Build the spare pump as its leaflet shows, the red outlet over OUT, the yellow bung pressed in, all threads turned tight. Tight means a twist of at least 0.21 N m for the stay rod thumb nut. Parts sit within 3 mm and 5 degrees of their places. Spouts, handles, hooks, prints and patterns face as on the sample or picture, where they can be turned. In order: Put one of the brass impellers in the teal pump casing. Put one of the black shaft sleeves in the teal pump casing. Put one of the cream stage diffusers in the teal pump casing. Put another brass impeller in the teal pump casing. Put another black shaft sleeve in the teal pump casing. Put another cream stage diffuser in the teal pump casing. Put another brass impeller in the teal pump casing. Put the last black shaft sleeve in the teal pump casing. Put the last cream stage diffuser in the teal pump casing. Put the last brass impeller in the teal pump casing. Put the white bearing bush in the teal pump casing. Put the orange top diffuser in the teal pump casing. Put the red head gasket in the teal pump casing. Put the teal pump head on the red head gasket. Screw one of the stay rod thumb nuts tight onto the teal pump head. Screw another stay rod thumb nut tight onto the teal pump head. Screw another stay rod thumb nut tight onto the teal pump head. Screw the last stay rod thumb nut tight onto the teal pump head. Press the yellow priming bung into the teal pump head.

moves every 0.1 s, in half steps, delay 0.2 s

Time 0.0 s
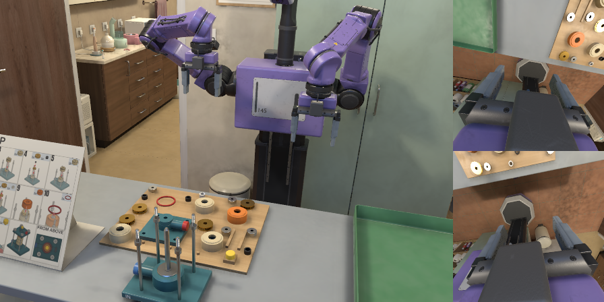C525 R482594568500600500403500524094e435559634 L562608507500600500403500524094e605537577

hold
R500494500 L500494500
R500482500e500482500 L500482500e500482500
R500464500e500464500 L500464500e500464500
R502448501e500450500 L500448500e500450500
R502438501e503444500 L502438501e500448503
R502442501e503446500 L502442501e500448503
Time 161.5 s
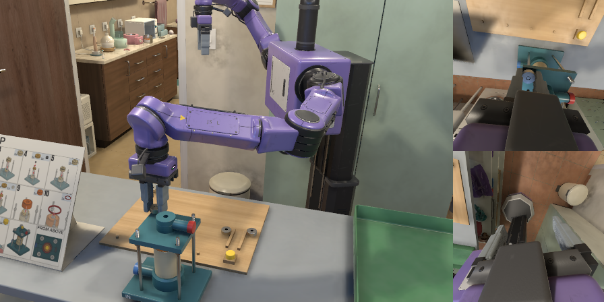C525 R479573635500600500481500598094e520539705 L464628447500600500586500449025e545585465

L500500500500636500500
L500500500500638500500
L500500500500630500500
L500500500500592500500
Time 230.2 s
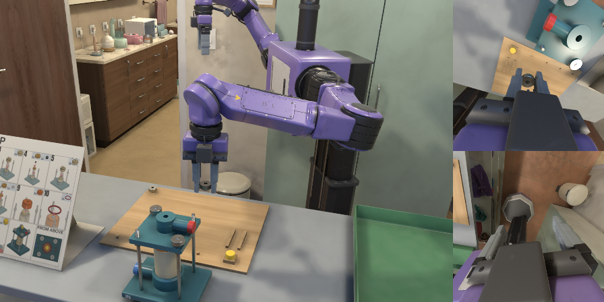C525 R479573635500600500481500598094e519539706 L491616450500600501401500490027e572578460

L482520450497424500500e476506500
L487524466499442502500e486506499
Le492504497
L497508493500488500500
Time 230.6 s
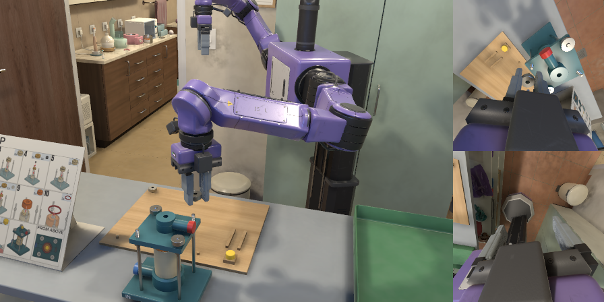C525 R479573635500600500481500598094e519539705 L487618441500600500416500446027e568579460

L500502500
hold
hold
L500510500
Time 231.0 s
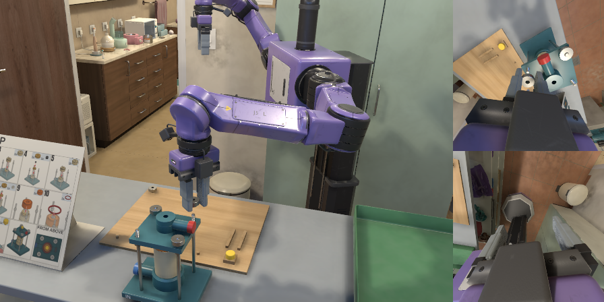C525 R479573635500600500481500598094e519539706 L487619440500600500419500441027e567579460

L500522500
L502528501
L502526501
L500520500
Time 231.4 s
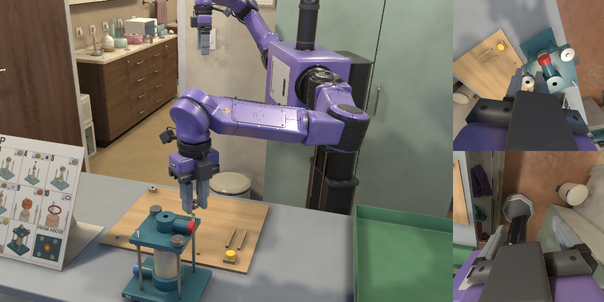C525 R479573635500600500481500598094e519539706 L487622440500600500419500441027e567579460

L500516500
L499514502
L499514502
L500514500
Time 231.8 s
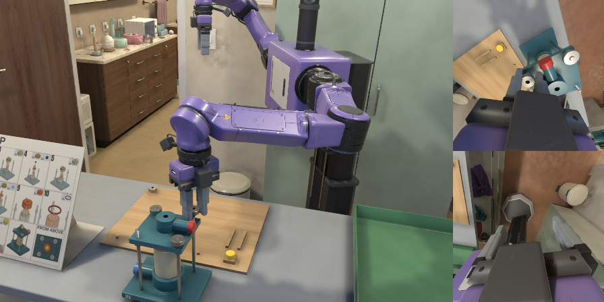C525 R479573635500600500481500598094e519539706 L487626440500600500419500441027e568580460

L500512500499508502500
L498508499499546502500
L496502499500590500500
L493500500500622500500
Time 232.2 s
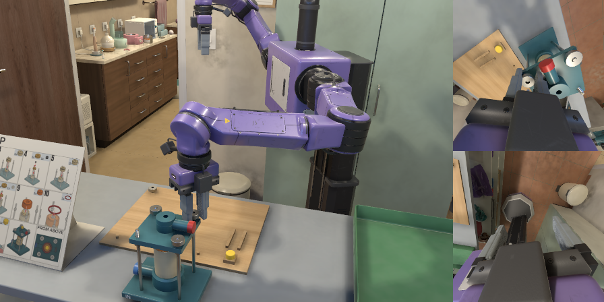C525 R479573635500600500481500598094e519539706 L487628440500600500414500448027e568580460

L493500500500634500500
L493500503500638500500
Re498500499 L493500503500638500500e492508501
L494500505500638500500
